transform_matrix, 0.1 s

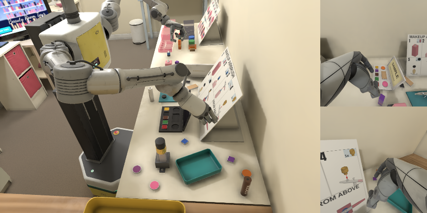R 729 -213 160, 29 35 -89, 80 -60 3, 27, tips 15 21 122, 16 81 124, 7 47 80, -11 43 71. L 452 420 199, 24 -53 -82, -91 -42 0, 16, tips 16 -28 122, 18 -73 123, 7 -47 80, -11 -44 71. Base. Camera 803 -876 778, -30 71 -64, 95 30 -10
right matrix: 0.523 0.801 0.291 0.729 0.720 -0.598 0.351 -0.213 0.455 0.026 -0.890 0.160; gripper: 0.027; thumb: 0.015 0.021 0.122; index: 0.016 0.081 0.124; middle: 0.007 0.047 0.080; ring: -0.011 0.043 0.071
left matrix: 0.342 -0.909 0.238 0.452 -0.742 -0.417 -0.525 0.420 0.577 0.003 -0.817 0.199; gripper: 0.016; thumb: 0.016 -0.028 0.122; index: 0.018 -0.073 0.123; middle: 0.007 -0.047 0.080; ring: -0.011 -0.044 0.071
base: 0.000 0.000 0.000

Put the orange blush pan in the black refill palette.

right matrix: 0.603 0.722 0.340 0.772 0.649 -0.692 0.317 -0.245 0.464 0.029 -0.885 0.155; index: 0.016 0.081 0.123; ring: -0.011 0.043 0.070
left matrix: 0.339 -0.910 0.237 0.452 -0.742 -0.414 -0.527 0.420 0.578 0.003 -0.816 0.199; index: 0.017 -0.072 0.123
